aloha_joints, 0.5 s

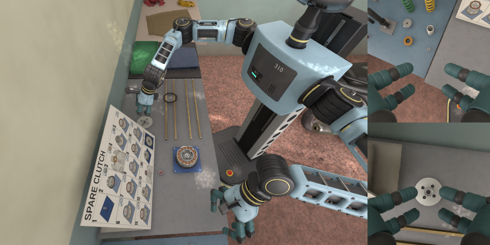R joints 84 41 -92 89 -115 74 -24, 600 -207 805, 37 -9 -93, -24 -97 0, 27, tips 19 -22 109, 19 21 109, -19 22 109, -19 -22 109. L joints 103 77 -100 117 -109 75 -48, 512 348 894, 45 12 -89, 1 -99 -12, 41, tips 19 28 113, 19 -28 113, -19 -28 113, -19 28 113. Torso joints 579. Base. Camera 653 348 1450, -27 -52 -81, -91 42 4
[1.798, 1.339, -1.742, 2.043, -1.905, 1.316, -0.838, 0.36, 0.019, 0.028, 0.113, 0.019, -0.028, 0.113, -0.019, -0.028, 0.113, -0.019, 0.028, 0.113, 1.468, 0.715, -1.602, 1.552, -2.004, 1.299, -0.420, 0.24, 0.019, -0.022, 0.109, 0.019, 0.021, 0.109, -0.019, 0.022, 0.109, -0.019, -0.022, 0.109, 0.579, 0.000, 0.000, 0.000]

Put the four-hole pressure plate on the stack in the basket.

[1.798, 1.339, -1.742, 2.042, -1.905, 1.316, -0.839, 0.36, 0.019, 0.029, 0.113, 0.019, -0.029, 0.113, -0.019, -0.029, 0.113, -0.019, 0.028, 0.113, 1.399, 0.671, -1.629, 1.461, -2.048, 1.212, -0.428, 0.24, 0.019, -0.022, 0.109, 0.019, 0.021, 0.109, -0.019, 0.022, 0.109, -0.019, -0.021, 0.109, 0.579, 0.000, 0.000, 0.000]
